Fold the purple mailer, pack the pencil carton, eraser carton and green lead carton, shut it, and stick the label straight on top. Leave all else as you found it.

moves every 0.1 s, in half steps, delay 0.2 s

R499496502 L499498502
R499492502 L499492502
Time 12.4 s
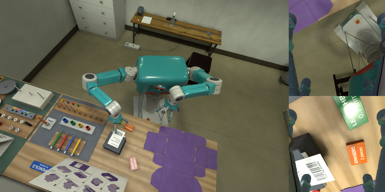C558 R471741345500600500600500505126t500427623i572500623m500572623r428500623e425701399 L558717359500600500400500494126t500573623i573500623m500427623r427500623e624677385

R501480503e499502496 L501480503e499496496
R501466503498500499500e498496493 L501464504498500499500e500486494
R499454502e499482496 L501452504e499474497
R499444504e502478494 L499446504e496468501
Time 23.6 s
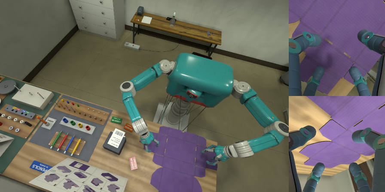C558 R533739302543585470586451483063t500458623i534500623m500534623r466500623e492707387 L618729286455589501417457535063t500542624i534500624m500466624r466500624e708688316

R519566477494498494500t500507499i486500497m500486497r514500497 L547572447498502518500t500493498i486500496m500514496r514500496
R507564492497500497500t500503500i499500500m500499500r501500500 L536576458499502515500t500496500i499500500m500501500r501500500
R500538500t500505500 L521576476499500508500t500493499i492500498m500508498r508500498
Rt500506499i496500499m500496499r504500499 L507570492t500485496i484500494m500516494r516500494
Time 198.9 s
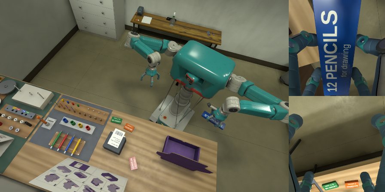C558 R529717422500600500515500401116t500436623i565500623m500565623r436500623e493678483 L635717344500600500485500599062t500537623i538500622m500462623r463500623e708662336

R501496504 Li486502497m502512497r512502497
Li486502497m502512498r512502497
L499498502i486502497m502512498r512502497
Li486502497m502512498r512502497
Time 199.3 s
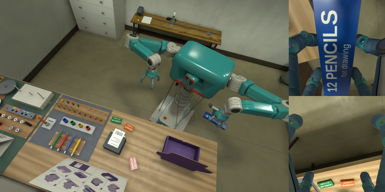C558 R529717420500600500517500401116t500436623i565500623m500565623r436500623e492678481 L637717344500600500484500599062t500537623i538500622m500462623r463500623e709662337

Li486502497m502512498r512502497
Li486502497m502512498r512502497
Li486502497m502512498r512502497
Li486502497m502512497r512502497
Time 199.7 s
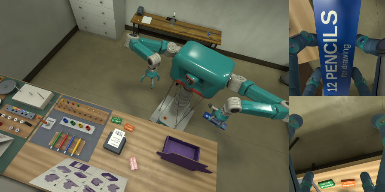C558 R529717421500600500517500401116t500436623i565500623m500565623r436500623e492678481 L636717344500600500484500599062t500537623i538500622m500462623r463500623e709662336

Li486502497m502512497r512502497
Li486502497m502512498r512502497
Li486502497m502512498r512502497 B502500502
Li486502497m502512498r512502497 B511500511
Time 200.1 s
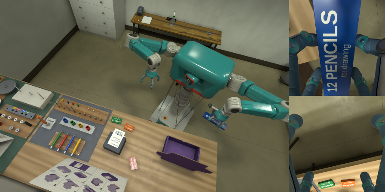C558 R529717421500600500517500401116t500436623i565500623m500565623r436500623e492678481 L636717344500600500484500599062t500537623i538500622m500462623r463500623e709662336

Li486502497m502512498r512502497 B523501532
R501500492 L502500494i486502497m502512498r512502497 B536502548
Li486502497m502512498r512502497 B546502537
Li486502497m502512498r512502497 B552502543
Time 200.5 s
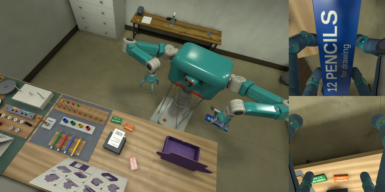C558 R527716402499600500526500403116t500436623i565500623m500565623r436500623e484678459 L642717336500600500475500597062t500537623i538500622m500462623r463500623e714662335

Li486502497m503512498r512502497 B551503546
L507498498i486502497m503512497r512502497 B546504539
Li486502497m503512497r512502497 B536505523
L499496504i486502497m503512498r512502497 B521507501
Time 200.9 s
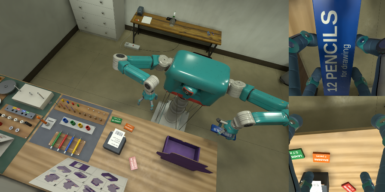C558 R524717366500600500542500409116t500436623i565500623m500565623r436500623e473678415 L648717320500600500459500591062t500537623i538500622m500462623r463500623e720662333

R501496509 Li486502497m503512498r512502497
Li486502497m503512498r512502497
L500494506i486502497m503512498r512502497
Li486502497m503512498r512502497
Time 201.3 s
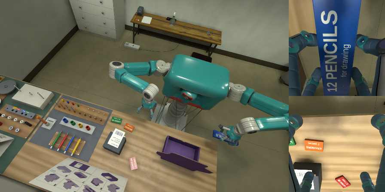C558 R522717362500600500542500409116t500436623i565500623m500565623r436500623e471678410 L646717316500600500459500591062t500537623i538500622m500462623r463500623e718662328

Li486502497m503512498r512502497
Li486502497m503512498r512502497
Li486502497m503512498r512502497
Li486502497m503512497r511502497
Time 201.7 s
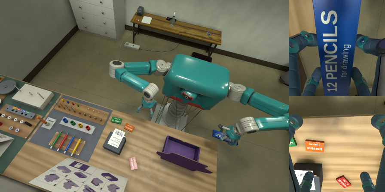C558 R522717362500600500542500409116t500436623i565500623m500565623r436500623e471678410 L646717316500600500459500591062t500537623i538500622m500462623r463500623e718662328

Li486502497m503512497r511502497
Li486502497m503512498r512502498
L482500498i486502497m503511498r512502498 B500500500
L441510486i486502497m503511498r512502498
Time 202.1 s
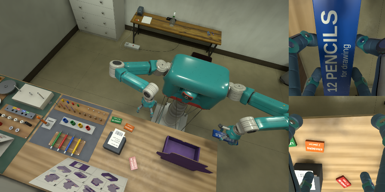C558 R522717362500600500542500409116t500436623i565500623m500565623r436500623e471678410 L646717316500600500459500591062t500537623i538500622m500462623r463500622e718662328

L409516474i486502497m503512498r512502497
L397518472i486502497m503512498r512502497
L399518473i486502497m503512498r512502497
L401518473i486502497m503512498r511502497e402506465
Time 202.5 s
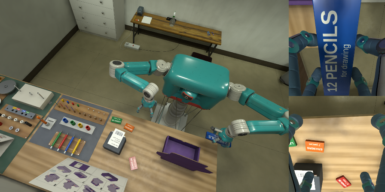C558 R522717362500600500542500409116t500436623i565500623m500565623r436500623e471678410 L629720311501600500459500591062t500537623i538500622m500462623r463500623e702663318

L399518473499502502500i486502497m503512498r511502497e401508473
L399518475i486502497m503512498r511502498e397514478
L399518475i486502497m503512498r512502498e397518485
L401516473i486502497m503512498r512502498
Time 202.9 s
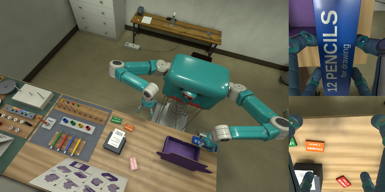C558 R522717362500600500542500409116t500436623i565500623m500565623r436500623e471678410 L608725305500600500459500591062t500537623i538500622m500462623r463500622e680665312

L407524475i486502497m503511498r512502497
L419538478i486502497m503511498r512503497
L442552484i486502497m503512498r512503497
L471564492i486502497m503512497r511503497
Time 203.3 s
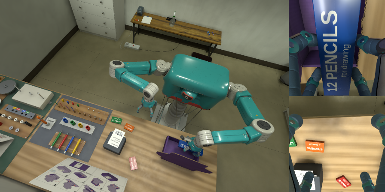C558 R522717362500600500542500409116t500436623i565500623m500565623r436500623e471678410 L587731300500600500459500591062t500537623i538500622m500462623r463500623e659671311

L492556499i486503497m503512497r511503497
L501528503i486503497m503511498r511503498
Li486503497m503511498r512503498
Li486503497m503511498r512503498
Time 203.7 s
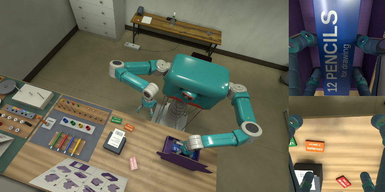C558 R522717362500600500542500409116t500436623i565500623m500565623r436500623e471678410 L583743299500600500459500591062t500537623i538500622m500462623r463500622e655677311

Li486503497m503511498r512503497
Li486503497m503511498r512503497
Li486503497m503511498r512503497
Li486503497m503511498r511503497
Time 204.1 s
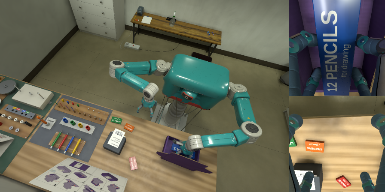C558 R522717362500600500542500409116t500436623i565500623m500565623r436500623e471678410 L584743299500600500459500591062t500537623i538500622m500462623r463500623e655677310

L501494503i486503497m503511498r511503497
Li486503497m503511498r511503498
Li486503497m503511498r511503498
L499498502i486503497m503511498r511503498
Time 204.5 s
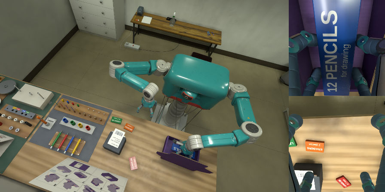C558 R522717362500600500542500409116t500436623i565500623m500565623r436500623e471678410 L584742299500600500459500591062t500537623i538500622m500462623r463500622e655677310

L499500502i486503497m503511498r512503497
L501522503i486503497m503511498r512503497
L501548503i486503497m503511498r512503498
L499560502i486503497m503511498r511503498
L499556502i486503497m503511498r511503498
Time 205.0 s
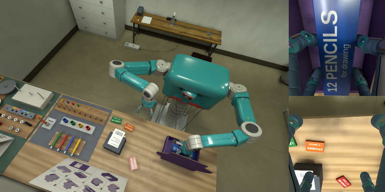C558 R522717362500600500542500409116t500436623i565500623m500565623r436500623e471678410 L584746299500600500459500591062t500537623i538500622m500462623r463500622e654680310

L501552503i486503497m503511498r511503497
L501548503i486503497m503511498r512503497
L500540500i486503497m503511498r511503497
L500526500i486503497m503511498r511503498
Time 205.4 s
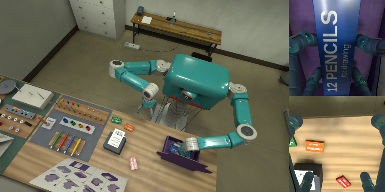C558 R522717362500600500542500409116t500436623i565500623m500565623r436500623e471678410 L583758299500600500459500591062t500537623i538500622m500462623r463500622e653687310

L501512503i486503497m503511498r511503498
Li486503497m503511498r511503498
Li486503497m503511498r511503498
Li486503497m503511498r511503498
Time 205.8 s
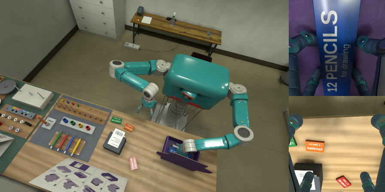C558 R522717362500600500542500409116t500436623i565500623m500565623r436500623e471678410 L583764299500600500459500591062t500537623i538500622m500462623r463500623e653689310

R497500501t500504500i498500500m500497500r503500500 Lt500493499i489502498m502509499r509502498
R473518493500504500500t500512500i489500500m500488500r511500500 L500498500t500497500i496501500m501503500r504501500
R443538482500510500500t500512500m500488500r511500500 Lt500501500i501500500m500499500r499500500
R428550476500512500500i489500500m500489500r511500500 Lt500502500i502500500m500498500r498500500
R426552476498512499500t500504500i496500500m500495500r504500500 Lt500503500i503500500m500497500r497500500
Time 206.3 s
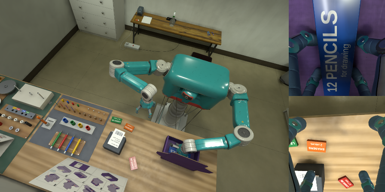C558 R516721360500600500539500408097t500445623i557500624m500556623r444500623e470680413 L583764299500600500459500591064t500538623i539500623m500461623r462500623e653689310

R431554478498510499500t500503500i496500500m500497500r504500500 L501488503t500504500i504500500m500496500r496500500
R439558480500508500500t500496500i495500500m500494500r505500500 L501474503t500511500i510500500m500490500r489500500
R460566488500506500500t500506500i480500498m500480498r520500498 L499466502t500509500
R480568495t500502500i499500500m500499500r500500499 L499466502i506500500m500494500r494500500
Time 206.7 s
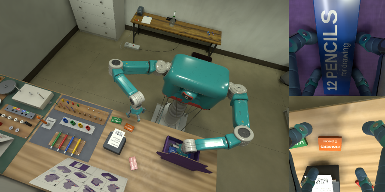C558 R501734355500600500532500405088t500449623i551500623m500550623r450500623e468685419 L583762299500600499459500591075t500544623i544500623m500456623r457500623e653688309

R494546500m500505500r495500500 L501450503m500498500e502470501
L502430501e505458504
L506418502e511454504
L511420504e516458503
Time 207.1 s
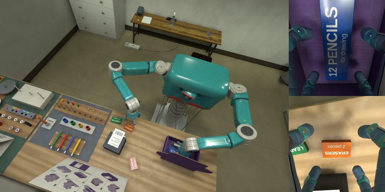C558 R498744354500600500531500405083t500451623i548500624m500548623r452500623e467690419 L583751299500600499459500591086t500550623i549500623m500450623r451500623e654682310

L527424503e529458502
L546436508
L567446513
L579460524
